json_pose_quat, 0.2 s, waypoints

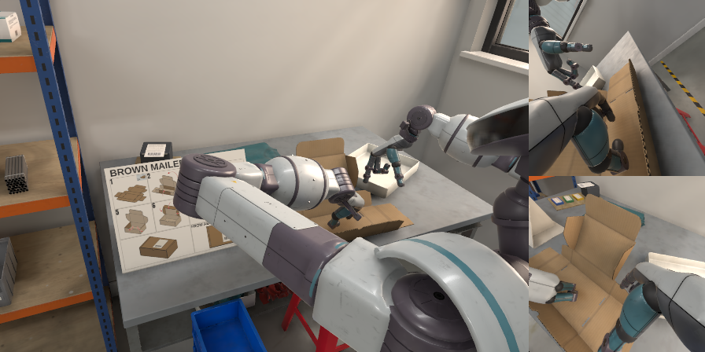R 753 -312 140, -43 20 -88, 88 28 -37, 85, tips 22 -14 152, 22 129 153, 9 55 93. L 706 -129 36, 29 5 -96, -32 95 -4, 25, tips 24 -27 133, 25 -90 135, 9 -54 92. Base. Camera -126 542 800, 79 -35 -51, -38 -92 6
{"right": {"position": [0.753, -0.312, 0.140], "rotation": [0.240, -0.596, -0.764, 0.056], "gripper": 0.085, "thumb": [0.022, -0.014, 0.152], "index": [0.022, 0.129, 0.153], "middle": [0.009, 0.055, 0.093]}, "left": {"position": [0.706, -0.129, 0.036], "rotation": [0.149, -0.164, 0.975, 0.003], "gripper": 0.025, "thumb": [0.024, -0.027, 0.133], "index": [0.025, -0.090, 0.135], "middle": [0.009, -0.054, 0.092]}, "base": [0.000, 0.000, 0.000]}

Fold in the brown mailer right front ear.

{"right": {"position": [0.739, -0.321, 0.138], "rotation": [0.216, -0.537, -0.813, 0.067]}, "left": {"position": [0.708, -0.117, 0.035], "rotation": [0.118, -0.241, 0.963, 0.007], "gripper": 0.024, "index": [0.024, -0.089, 0.135], "middle": [0.009, -0.054, 0.093]}}
